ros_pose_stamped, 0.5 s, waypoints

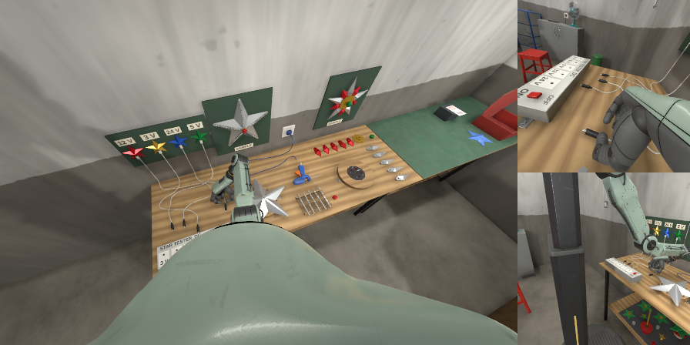R 530 110 30, -38 -2 -92, -2 100 -1, 10, tips 22 36 129, 24 77 131, 8 52 90, -13 48 80. Base. Camera 101 -12 916, 56 -9 -83, -17 -99 0
pose: {position: {x: 0.5301, y: 0.1096, z: 0.0304}, orientation: {x: 0.008, y: -0.981, z: 0.009, w: 0.195}}
gripper: {position: 0.0097}
thumb: {thumb_x: 0.0222, thumb_y: 0.0359, thumb_z: 0.1291}
index: {index_x: 0.0238, index_y: 0.0770, index_z: 0.1306}
middle: {middle_x: 0.0079, middle_y: 0.0524, middle_z: 0.0897}
ring: {ring_x: -0.0135, ring_y: 0.0484, ring_z: 0.0797}
base: {forward: 0.0000, left: 0.0000, turn_left: 0.000}

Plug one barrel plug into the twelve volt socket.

pose: {position: {x: 0.5300, y: 0.1095, z: 0.0186}, orientation: {x: 0.032, y: -0.977, z: 0.006, w: 0.209}}
gripper: {position: 0.0101}
thumb: {thumb_x: 0.0223, thumb_y: 0.0360, thumb_z: 0.1291}
index: {index_x: 0.0237, index_y: 0.0771, index_z: 0.1306}
middle: {middle_x: 0.0079, middle_y: 0.0524, middle_z: 0.0898}
ring: {ring_x: -0.0135, ring_y: 0.0491, ring_z: 0.0796}
base: {forward: 0.0002, left: 0.0000, turn_left: -0.001}
